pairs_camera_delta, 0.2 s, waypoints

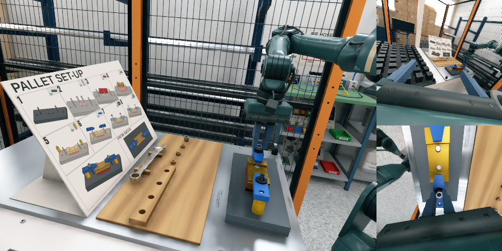R 199 51 665, -8 92 37, -100 -9 0, 16. L 361 122 14, -72 -24 65, 70 -24 68, 110. Base. Camera 376, 8 -93 -37

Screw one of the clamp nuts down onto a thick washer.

R: position x=+0 y=+0 z=-1 rotation rx=-2.8 ry=+27.5 rz=+11.2 grip=-5 | L: position x=+0 y=+0 z=+0
